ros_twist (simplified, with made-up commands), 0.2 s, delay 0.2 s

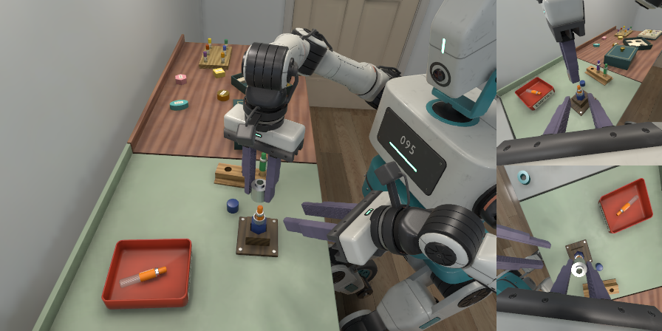R 485 22 165, 0 0 -100, 71 -71 0, 32. L 430 98 158, 40 -71 -57, -87 -49 0, 42. Base. Camera 646 463 654, -22 -71 -67, -96 27 3

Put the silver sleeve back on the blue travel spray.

right_twist: {linear: {x: -0.013, y: -0.013, z: -0.066}, angular: {x: 0.00, y: 0.00, z: 0.00}}
right_gripper: {position: 0.023}
left_twist: {linear: {x: 0.000, y: 0.000, z: 0.000}, angular: {x: 0.00, y: 0.00, z: 0.00}}
left_gripper: {position: 0.042}
cmd_vel: {linear: {x: 0.000, y: 0.000}, angular: {z: 0.00}}
